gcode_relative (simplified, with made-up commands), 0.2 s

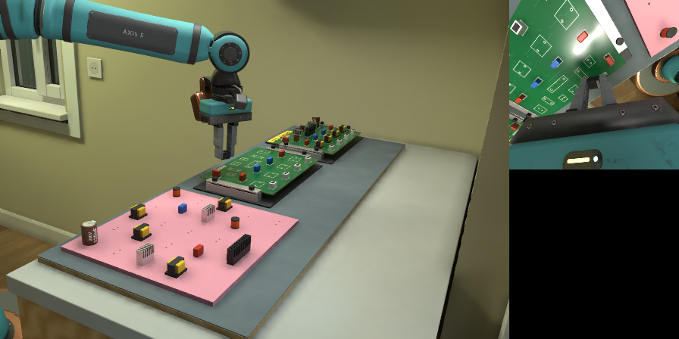R 594 287 83, 0 -1 -100, -57 -82 0, 21. Camera 975 -674 409, -29 90 -33, 95 32 5

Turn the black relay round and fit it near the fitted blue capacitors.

G91 G1 X1.5 Y29.8 Z-5.9 A0.3 B-0.2 C11.9 S0.0
